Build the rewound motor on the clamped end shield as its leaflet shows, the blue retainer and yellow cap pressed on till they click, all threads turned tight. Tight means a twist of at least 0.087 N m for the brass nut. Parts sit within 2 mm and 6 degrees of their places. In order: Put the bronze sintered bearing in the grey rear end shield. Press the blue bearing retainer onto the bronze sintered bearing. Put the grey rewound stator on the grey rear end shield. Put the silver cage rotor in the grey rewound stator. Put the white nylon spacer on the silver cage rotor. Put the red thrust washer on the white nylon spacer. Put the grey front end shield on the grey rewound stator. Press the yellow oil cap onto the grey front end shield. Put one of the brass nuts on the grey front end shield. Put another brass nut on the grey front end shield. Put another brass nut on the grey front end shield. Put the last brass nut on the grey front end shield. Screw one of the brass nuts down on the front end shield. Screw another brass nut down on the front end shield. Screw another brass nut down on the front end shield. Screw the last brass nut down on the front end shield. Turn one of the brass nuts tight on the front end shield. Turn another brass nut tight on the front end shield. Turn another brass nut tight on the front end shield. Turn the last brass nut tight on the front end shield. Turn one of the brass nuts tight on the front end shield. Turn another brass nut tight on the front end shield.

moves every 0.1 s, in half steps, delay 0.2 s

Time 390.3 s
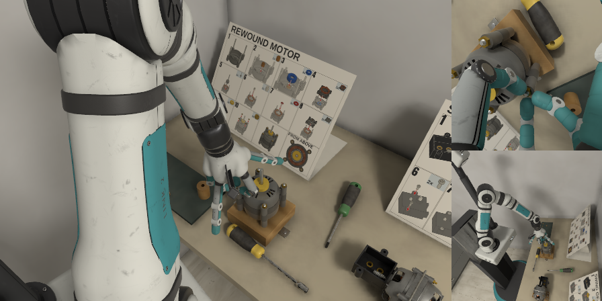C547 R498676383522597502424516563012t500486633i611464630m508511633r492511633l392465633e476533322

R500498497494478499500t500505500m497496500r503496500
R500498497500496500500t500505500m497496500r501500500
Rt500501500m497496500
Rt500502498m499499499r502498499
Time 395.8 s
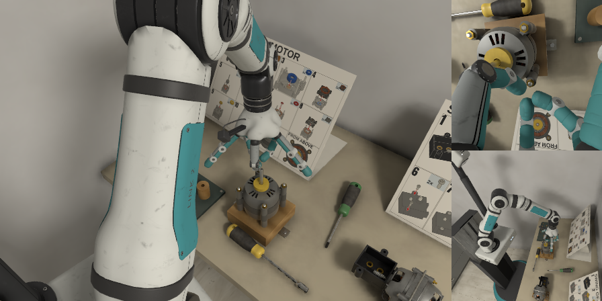C547 R510671397501597477522522595012t500486633i613464629m509511633r492511632l387463629e487543336

hold
R499500498
R499506498
R500512497
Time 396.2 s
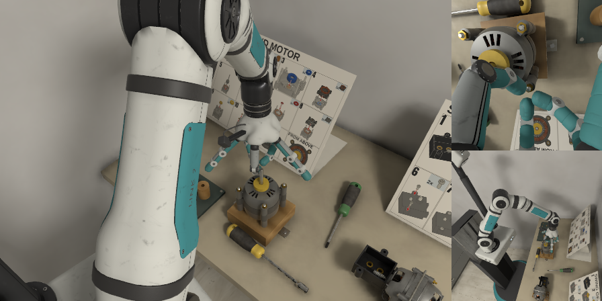C547 R510673397501597478522522595012t500486633i613464629m509511633r492511632l387463629e487544337

R500512497
R500508497t500502499m499498499r501499500
Rt500506499m497496499r503496500
Rt500505500m497496500
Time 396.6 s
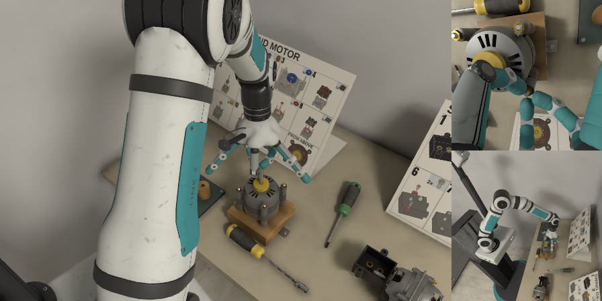C547 R510676397501597478522522595012t500486633i613464629m509511633r492511632l387463629e488545339

Rt500505500m497496500r503496500
Rt500503498m498498498r502497498
Rt500511491i497501503m493492492r507491492l504502504
Rt500517484i494502505m489486485r510486485l506502505
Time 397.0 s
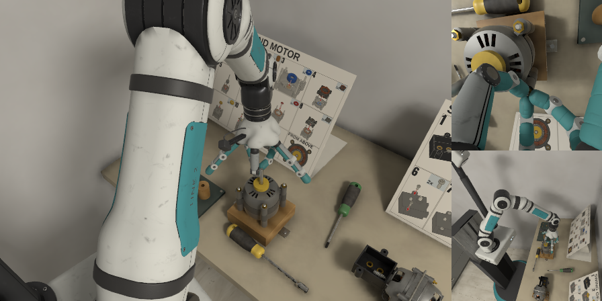C547 R510676397501597478522521595005t500490634i613464629m507508634r494509634l387463629e488545339

Rt500519481i494502505m488485483r512484483l506502505
Ri494502505l506502505
Ri494502505l506502505
R500500497499504498500i494502504l506502505
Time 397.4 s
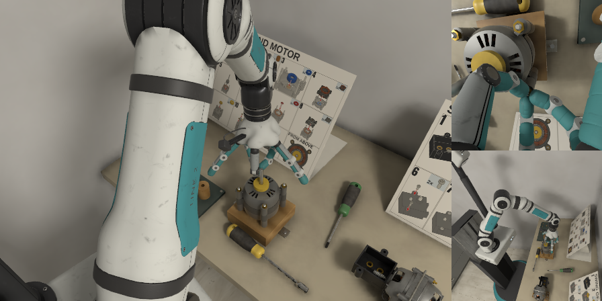C547 R510676397501597478522522595005t500490633i607465634m507508633r494509633l393465634e488545339

R500500497501526494500i494502504l506502504
R499500496501550489500i493502504l506502504
R499500496501560486500t500519481i493502504
R497500497501562486500i493502504m486486483r510484484l505502503
